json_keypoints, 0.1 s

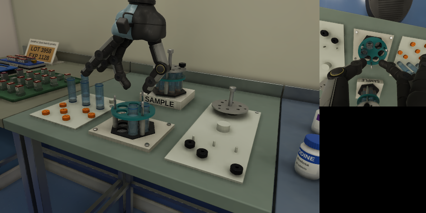R 424 -293 127, 1 6 -100, 13 99 6, 32, tips 0 -29 175, 30 124 158, 0 27 178, -30 121 160. Camera -119 -462 295, 91 18 -37, 21 -98 4
{"arm": {"points": [423.1, -300.1, 246.3, 420.8, -319.2, 125.0, 427.8, -267.5, 128.0], "thumb": [0.0, -28.6, 175.3], "index": [30.3, 123.6, 157.9], "middle": [0.0, 26.9, 177.6], "ring": [-30.3, 121.5, 159.9]}}

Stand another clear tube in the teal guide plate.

{"arm": {"points": [450.1, -257.4, 248.2, 449.9, -277.2, 127.0, 449.2, -225.2, 129.7], "thumb": [0.0, -28.3, 175.2], "index": [30.3, 124.7, 156.6], "middle": [0.0, 27.1, 177.6], "ring": [-30.3, 126.0, 156.3]}}
